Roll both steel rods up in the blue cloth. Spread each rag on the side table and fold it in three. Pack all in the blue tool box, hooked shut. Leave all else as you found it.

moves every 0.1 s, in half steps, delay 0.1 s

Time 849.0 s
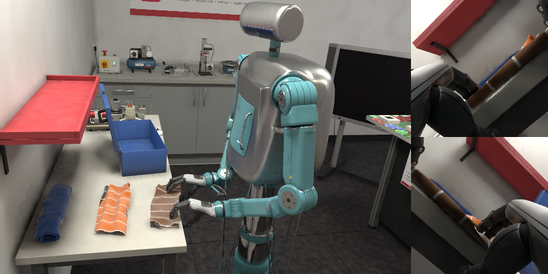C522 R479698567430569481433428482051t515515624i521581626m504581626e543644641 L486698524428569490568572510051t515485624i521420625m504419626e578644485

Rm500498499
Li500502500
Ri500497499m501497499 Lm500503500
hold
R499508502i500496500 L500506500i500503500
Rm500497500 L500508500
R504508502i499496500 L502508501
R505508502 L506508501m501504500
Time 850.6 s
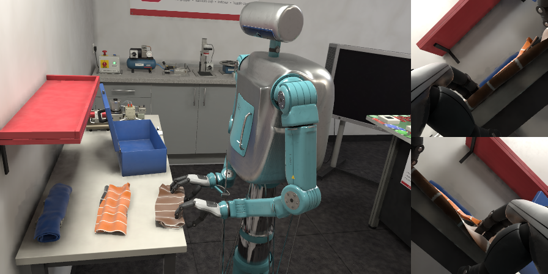C522 R483698568430569481434427482052t515514624i521580625m504581626e545644642 L491698525428569490568573510051t515486624i521419626m504419625e581643485

Ri500493500m500493499 L510508502m500507499
hold
Ri500493500m500493499 Li499506500
Lm499507499
Rt500503500i500496500m500496499 Lt500497500i500503500m500503499
R500508500t500508500i500499500m500499500 L501506498t500492500i500501500m500501500
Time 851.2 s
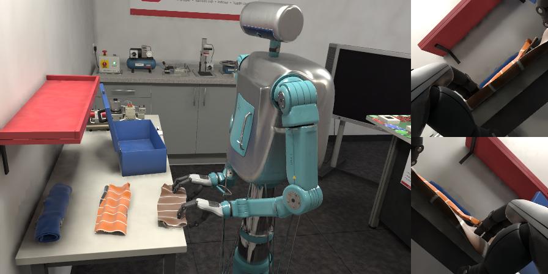C522 R484698568430569481434427482050t515514624i521580626m504580626e546644642 L493698526428568490568573510050t515486624i521420625m504420625e582643485

R499504502t500512500 L501504498t500488500i501500500
R497502501t500511500i500499500m500499500 L498500499499500497500t500489500m500501500
R496498500t500499500e493498501 L496498500t500501500i500502500
R496498500t500501499i500494499m500495499e491498500 L496496500t500499499i499506499m500504499
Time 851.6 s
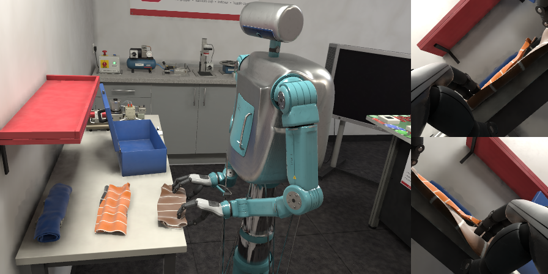C522 R484698568430569481433428482040t515526624i521581626m504581626e546644643 L492698526428569490568572509040t515474624i522420625m504420625e582643485

R496498500t500502500i500495500m500495500 L496496500t500498500i499505500m500505500
R496498500t500503500i500491500m500490500 L496498498t500497500i500509500m500510500
R496498500i500488500m500488500 L498498499i500511500m500511500
R498498499t500502500i500488500m500488500 L498498499t500498500i500511500m500511500
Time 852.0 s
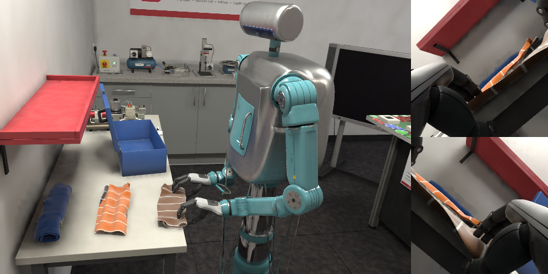C522 R483697568430569481433428482034t515526624i521575626m504575626e545644643 L492697525428569490568572510033t515474624i521426625m504425625e582643485

R498500499t500503500i500493499m500499499 L498500499t500497500i500506500m500506500
Rt500501500i500497499m500498499 L498502499i500501499m500500499
R497502501t500503499i500495498m500496498 L498502499i500504499m500503499
R497500501t500506498i500492498m500494499 L498500499t500500501m500504499
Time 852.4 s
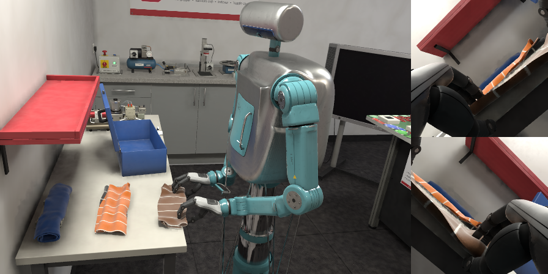C522 R483696568430569481433428482028t515528624i521571626m504571626e545644643 L491696525428569490568572510027t515471624i521430625m504429626e582643485

R498500499t501508498i500490499m500494499 L496498498t500499500i500502500m500501500
L498500499t500495498i500504499m500502499
R500502500t500504499 Lt500499500i500504500m500504500
Rt500504499i499493498m501496499 Lt500497500i500502500m500502500
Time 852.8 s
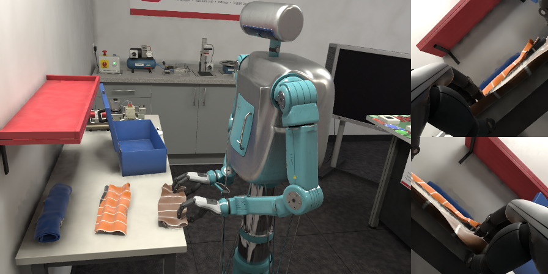C522 R482696568430569481433428482017t516534623i521566626m504566625e545644643 L491696525429569490569572510021t515469624i521432625m504432625e582643484

Lt500495499i500504499m500502499
Lt500502500i500503500m500503500
Ri500493498 Li500502500
Li500503500
Lm500503500
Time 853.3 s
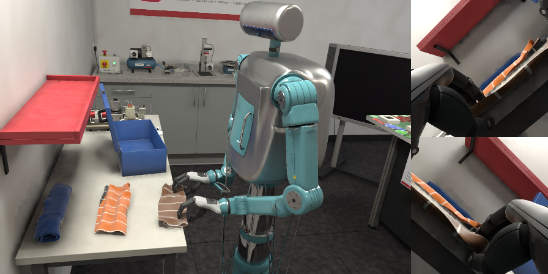C522 R482695568430569481433428482014t516535622i521565625m505565625e545644643 L491696525428569490568572510020t515469624i521434626m504434626e582643484

Rt500503500i500494499m500497500 Lt500498501i500505500m500505500
R500504500 L498502499t500496500i500506499m500506499
Ri500493499 L498502499i500507499m500502499
R500502500t500504499m500496499 L498502499t500495500i500507499
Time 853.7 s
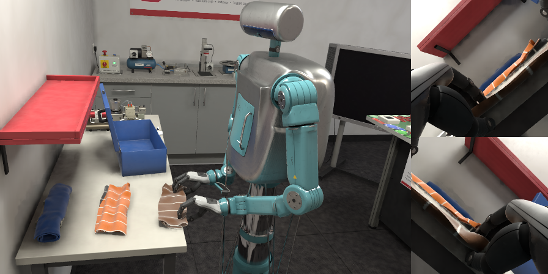C522 R482695568430569481433428482013t516536623i521564625m505564625e545644643 L490695525428569490568572510017t515468624i521436626m504436626e582643484

R500502500i500492498 L498500499t500496500i500502500
R498500499t500504499 Lt500496500
R498500499m500497499 L498500499t500495500
R498500499 L497498501
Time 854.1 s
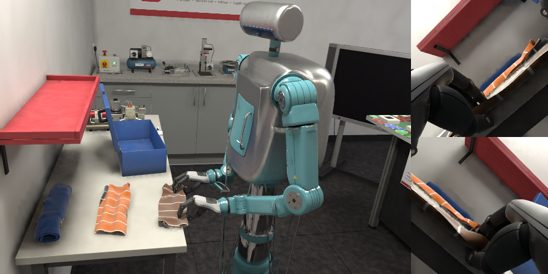C522 R482695568430569481433428482009t516538623i521561624m505562624e545644644 L490695525429569490569572510012t515464624i522437626m504436625e582643484

R498498499t500503499 L497496501t500496500
R498496499m500498500 L498494499t500495500
R500494500i500496499 L498492499t500495500
R497492501 L498492499t500494500
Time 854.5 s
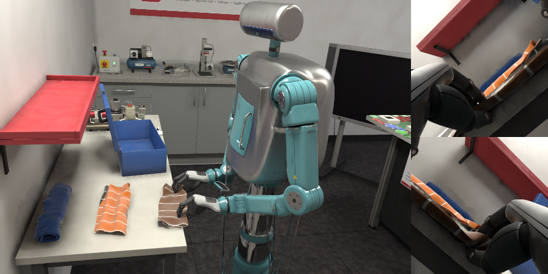C522 R482694568431570481433428482004t517540622i521558624m505560624e545643644 L490694525429569490569572510006t515459625i522438626m504436625e582643484

L496492500
R498496499t499502500m500499500 Lt500498499i500502499
Lt500497498i499505499m500502500
Ri499497500 Lt500493497i499508498m500504499
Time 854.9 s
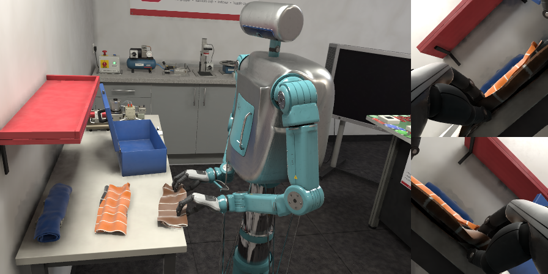C522 R481693568431570481433428482003t516540622i521557624m505559624e545643645 L489693525429569490569572510002t515455625i521439625m504436625e582642483

Rm500499500
Rt500503499m500498499
Ri500496499
Rt500504499
Rm500498500
hold
Rt501507497i500495498m500497499
Rt501512496i499491497m500496499
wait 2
Rt501513495i500490496m500495498
R500496500 L500496500
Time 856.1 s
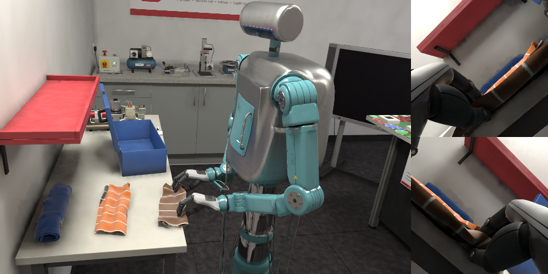C522 R481693568431570481433428482001t516540623i520556625m504557625e545643644 L489693525429569490569572510000t515455624i521441625m504439625e582642483

R500490500 L500490500
R498484499m500495498 L498486499
R496482500 L498482499t501492498m500502500
R496482500 L496480498t501491497i500507498
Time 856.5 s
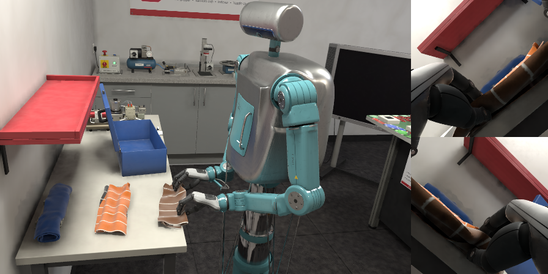C522 R481691567431570481433428482001t516540623i521556625m504557625e545643645 L489691525429569490569572510000t515455624i521442625m504439625e583642483

R496482500 L496482500t501490497m500503499
R496484498 L496484500t501489496i500508498
R496488498 L496488498t501488495i499509497m501504498
Lt501487495
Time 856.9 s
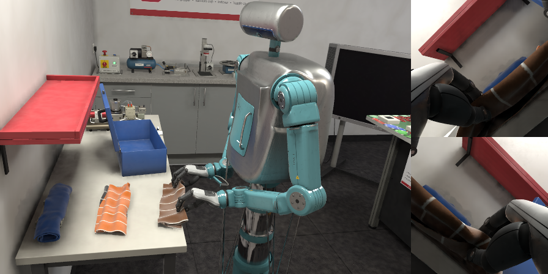C522 R480687567431570481433428482001t516540623i521556625m504557625e545643647 L488687525429570490569572510000t515455625i521442626m504439625e584642482

L500498500t501485495i499510497
Lt501484494i500510496m500504498
Lt502483494i500511496
Lt502483493i499512495m500505498
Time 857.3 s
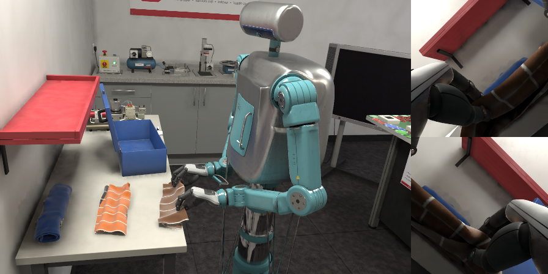C522 R480687567431570481433428482001t516540623i521556625m504557625e545643647 L488686525429569490569572510000t515454625i521442626m504439625e584642482

Lt502482492i499513495m500506498
Lt502481492i499514495m500507498
Li499514495
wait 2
L496500500
L492500499
R500502500 L486502498
R500504500 L484502497
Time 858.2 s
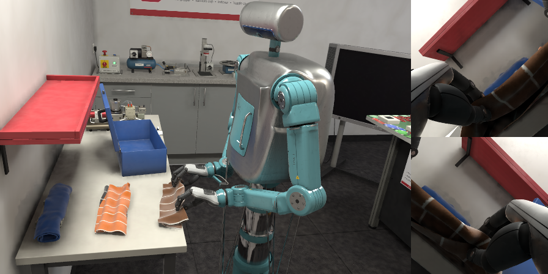C522 R480687567431570481433428482001t516540623i521556625m504557625e545643647 L487686525429569490569572510000t515455625i522442626m504439625e583642482

R500506500 L483504499
R502508501502502501500 L483506499
R502508501 L483508499
R502510501 L486510498
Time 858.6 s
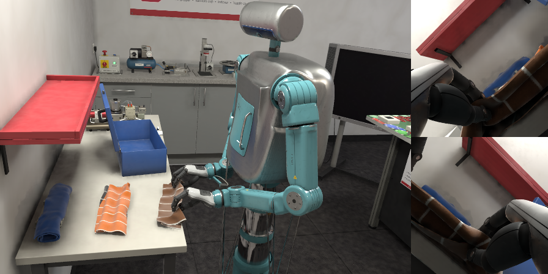C522 R480688567430570482433428482001t516540623i521556625m504557625e545643646 L484687525429569490569572510000t515455625i522442626m504440625e581642483

R500510500 L489514500
R500512500 L491516500
R502512501 L494516499
R502510501 L498516499
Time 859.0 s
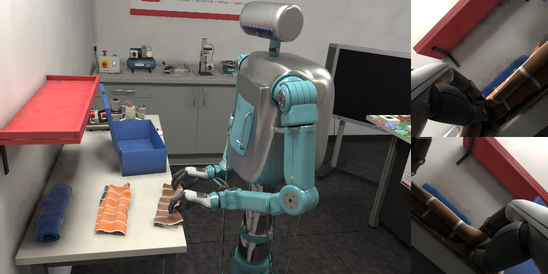C522 R480690567430569482433428482001t516540623i521556625m504557625e545643645 L481690524429569490569572510000t515454625i522442626m504440625e578643484

L500512500
R500504500 L500510500
L501510498
hold
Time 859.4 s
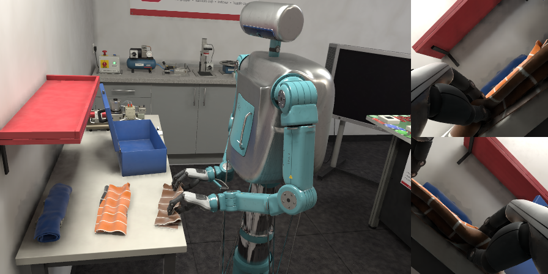C522 R481691567430569482433428482001t516540623i521556625m504557625e545643644 L481691524428569490568572510000t515454624i522442626m504439625e577643485

hold
L503506499
L506506501
L511506500
L516506503
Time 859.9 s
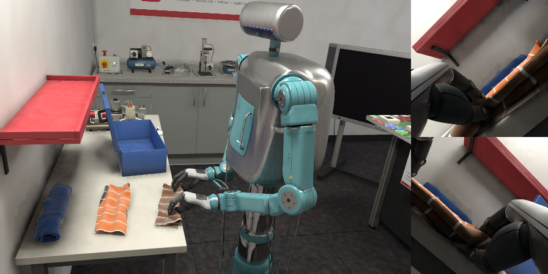C522 R480692567430570483433428482001t516540623i521556625m504557625e545643644 L481691525428569490568572510000t515453624i522442626m504439625e577643484

L521506503
L521506503
L519506502
L518506504
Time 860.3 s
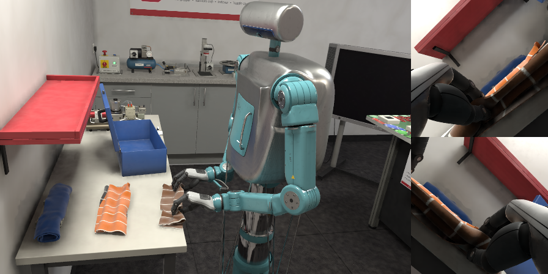C522 R481692568430570482433428482001t516540623i521556625m504557625e545643644 L485691525428569490568572510000t515453624i522442626m504439625e580643484

L516506503
L514506502
hold
hold
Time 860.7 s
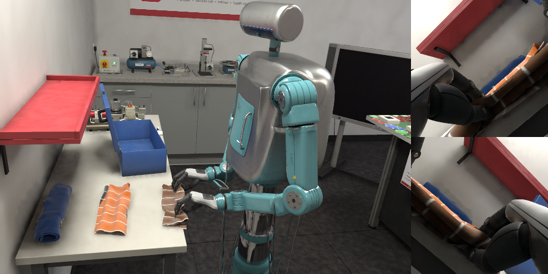C522 R481692568430570482433428482001t516540623i521556625m504557625e545643644 L487691526428569490568572510000t515453624i522442626m504439625e581643484

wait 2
L503500499t502483493i499513495
L503492499t501495498i499504498m500499499
L500486500t500517501i499489500m500488500
L502482501t499531501i499481500m500482500
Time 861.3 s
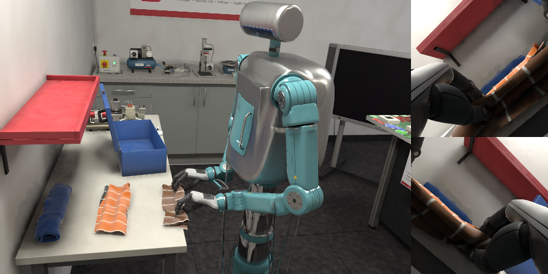C522 R481692567430570482433428482001t516540623i521556625m504557625e545643644 L488691526429569490569572510000t515454624i522441626m504439625e582642484

L508482501t500531500i500479500m500484501
L513484501i500487500m500491500
L516488503
L518494504
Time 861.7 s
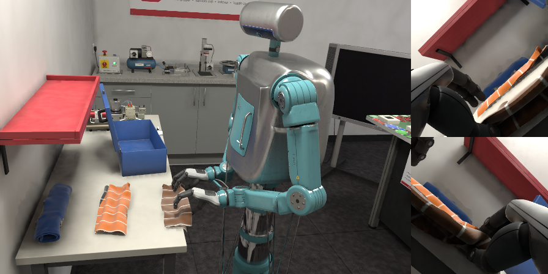C522 R480692567430570482433428482001t516540623i521556625m504557625e545643644 L489688526429570490569572510044t515481625i521423626m504422625e584642482

L518502504t500501500
L514510502
L508518501
L504524502
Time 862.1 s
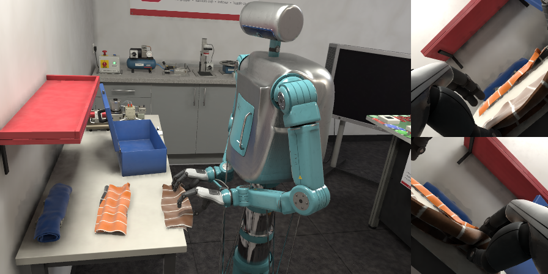C522 R481692567430570482433428482001t516540623i521556625m504557625e545643644 L492687526429570490569572510051t515486624i521420626m504421625e586641482

L500526500
L497522501
L499514502
L500506500
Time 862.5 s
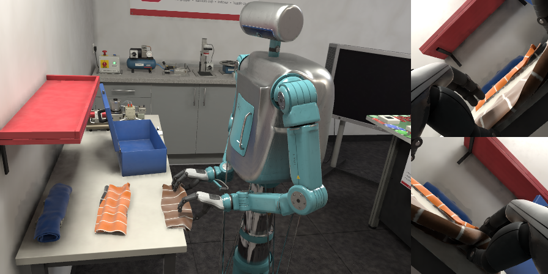C522 R481692567430570482433428482001t516540623i521556625m504557625e545643644 L493692527429569490569572510051t515486625i521420626m504421625e585642484

hold
hold
hold
L500508500
L500518500
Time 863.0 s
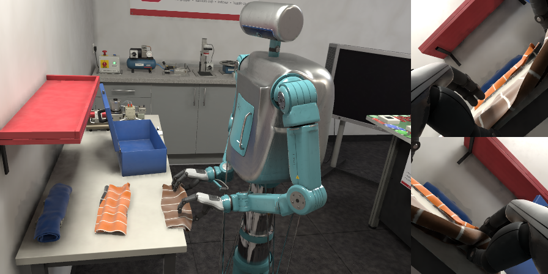C522 R481692567430570482433428482001t516540623i521556625m504557625e545643644 L493693527429569490569572510051t515486625i521420626m504421625e584642484

L498520499
L498518499
L498516499
L498514499
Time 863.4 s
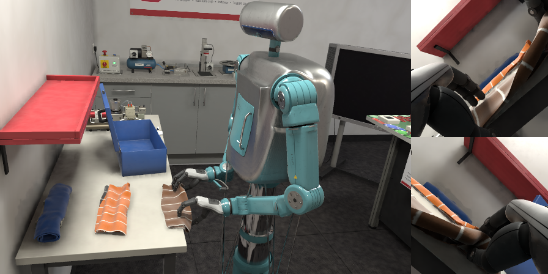C522 R480692567430570482433428482001t516540623i521556625m504557625e545643644 L492697526429569490569572510051t515486625i521420626m504421625e583643485

L500508500
Li500501500
hold
hold
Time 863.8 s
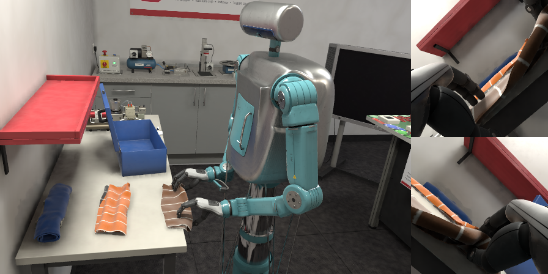C522 R481692567430570482433428482001t516540623i521556625m504557625e545643644 L492698526428569490568572510051t515486625i521420626m504420625e582643486

L497502501t500496500i500504499m500503500
L497500501t500495500i500506500m500505500
L496500500t500495500
L498500499t500495500i500505500m500505500
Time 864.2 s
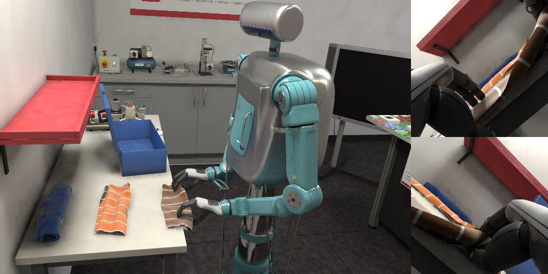C522 R481692567430570482433428482001t516540623i521556625m504557625e545643644 L492698526428569490568572510046t515483625i521422626m504422625e582643486

L498500499t500496500i500506500m500505500
L496500498t500496500i500506500m500505500
L496498500t500496500i500506500m500505500
Lt500496500i500507500m500505500
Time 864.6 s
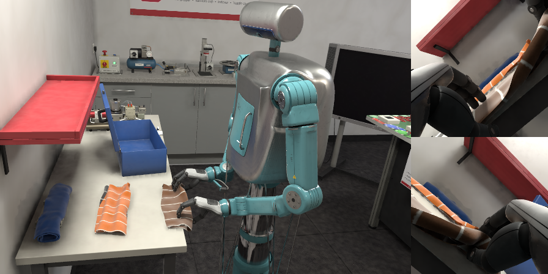C522 R481692567430570482433428482001t516540623i521556625m504557625e545643644 L491697526428569490568572510037t515478625i521426626m504427625e582643486

L496500498t500496500i500507500m500505500
L496500498t500495500i500508500m500505500
L496500498t500495500i500508499m501505500
L496500498t500495500i500503499m500506500
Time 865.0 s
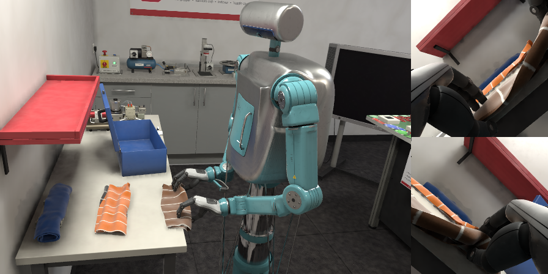C522 R481692567430570482433428482001t516540623i521556625m504557625e545643644 L490696526428569490568572510027t516473625i521431626m504431626e582643486

Lt499495500m500506500
L498500499t499495500m500506500
L498500499t500495500m500501500
L498500499t500495500
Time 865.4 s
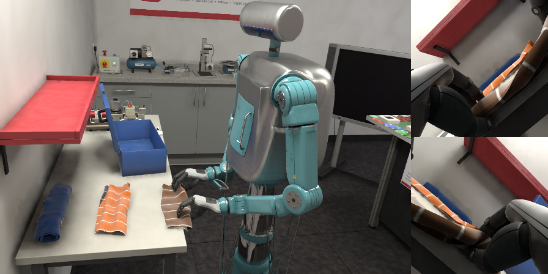C522 R481692567430570482433428482001t516540623i521556625m504557625e545643644 L490695526428569490568572510018t515468625i521433625m504435626e582643485

L498500499t500495500m500500499
L498498499t500495500
L498496499t500495500
L498496499t500495500
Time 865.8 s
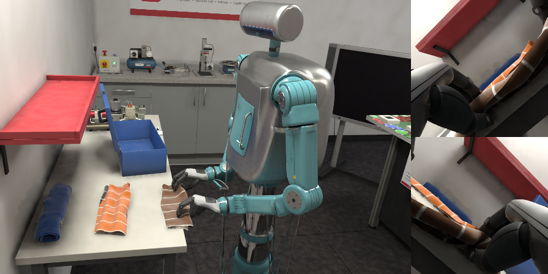C522 R481692567430570482433428482001t516540623i521556625m504557625e545643644 L490695526429569490569572510013t515462625i521433625m504435625e582643485

L497494501t500494500
L497494501t500494500
L498494499
L498492499t500496498i500503500m500502500
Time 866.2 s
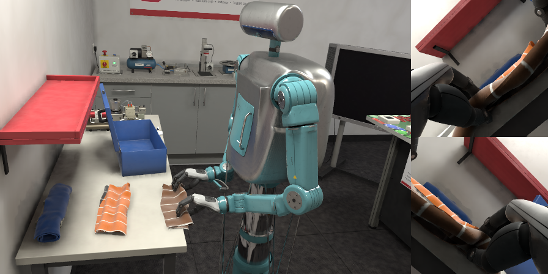C522 R481692567430570482433428482001t516540623i521556625m504557625e545643644 L489694526429570490569572510009t515458626i521433625m504435625e582643485

Lt501490497i500507499m500505499
L496496500i500507499
Lt501491497i500506499m500504499
Lm500504500
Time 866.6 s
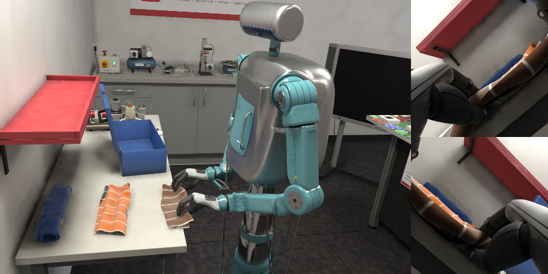C522 R481692567430570482433428482001t516540623i521556625m504557625e545643644 L489693526429569490569572510002t515455625i521437625m504438625e582643485

hold
L498500499
hold
hold
L498502499
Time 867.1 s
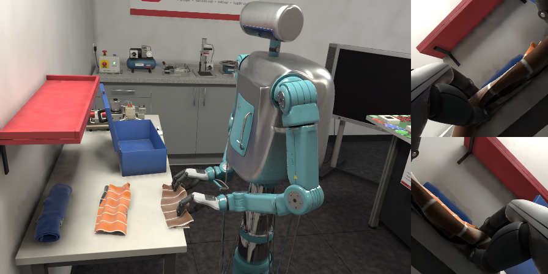C522 R481692567430570482433428482001t516540623i521556625m504557625e545643644 L489693526429569490569572510002t516455625i521438625m504439626e582643484

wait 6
R499494502 L496494498
R497486501497498501500 L496484498
R496478500 L492474499
R492472499e493498512 L492468499500502500500t500491497i500505498
R488468497501500498500e491498511 L486462498501502498500t500490497m501503499
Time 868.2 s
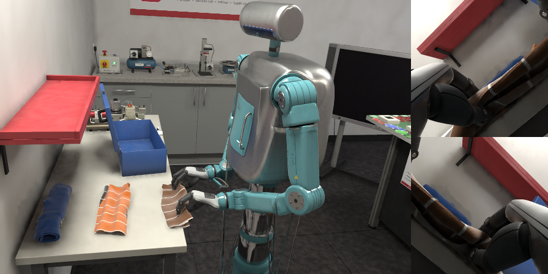C522 R480689567430569481433428482001t516540623i521556625m504557625e545643646 L488690526429570490569572510001t515455625i521438625m504440626e583642484

R480464496e490496509 L478460495t501489496i500506498m501503498
R472464494501500498500e489496506 L469462495501500498500t501488496i499507498m501504498
R466464494502500496500e484498502 L466464494499500497500t501487496i499508498m500505498
R464466493502500496500 L464468493500500496500t501486495i499509498
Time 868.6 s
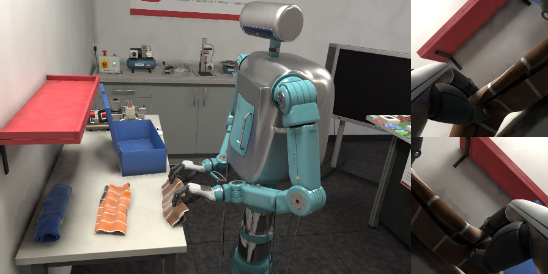C522 R476682567431570481432429482001t516540623i521556625m504557625e543642648 L484682525430570491570571509001t516454625i521438625m504439626e583642481

R461468494500500496500 L462470492502500496500t501485494i500510497
R461472494500500496500 L461470494502500496500t501484494i500511497m500507498
R460472491502500496500 L461472494500500496500t501483493i500512496m500507497
R460474491502500495500 L459474493501500494500t501481493e467502494
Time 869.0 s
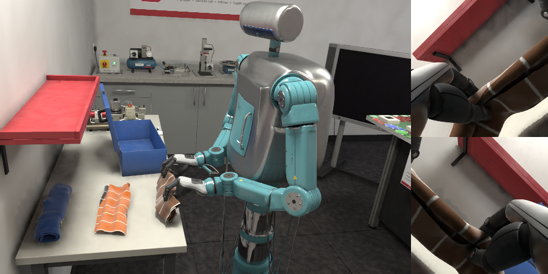C522 R468675565433572482430431482001t516540623i521556625m504557625e539642647 L476675524432573491572569510000t516454625i521438626m504439626e579642481

R459476493501500494500 L460476491501500494500t502480492i499513496m501508497
R464482493501500494500 L465480491502500495500
R470486493502500496500 L470486493502500496500
R480490496 L477490497
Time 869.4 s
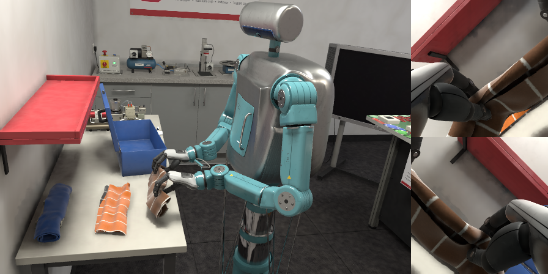C522 R460670564437575483427434481001t516540623i521556625m504557625e534642646 L468670522435576492575565510000t516453625i521438626m504439626e573643480

R486494498501500498500 L486494498499500497500
R492496499 L495498498
hold
hold
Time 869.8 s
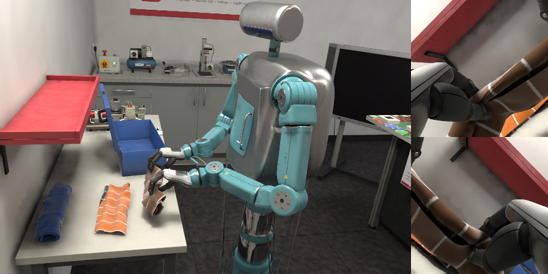C522 R457669563438576483426435480001t516540623i521556625m504557625e531642645 L465669522437577492576564510000t516454625i521438626m505439626e570643480

L500500500
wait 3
R500498500 L500496500
R500488500e503488499 L500486500e518494523
R500472500e508472497 L500472500e530482542
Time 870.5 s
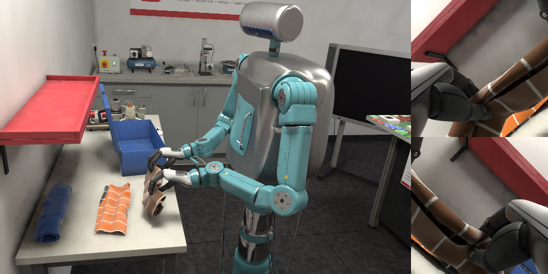C522 R457669563438576483426435480001t516540623i521556625m504557625e531642644 L465669521436577492576564510000t516454625i521438626m505439626e570643480

R502458501e511460496 L501458503e534470548
R502450501e508458497 L500448500e528466545
R500446500e505458498 L500448500e524464539
R498452499e505458498 L500454500e519462532
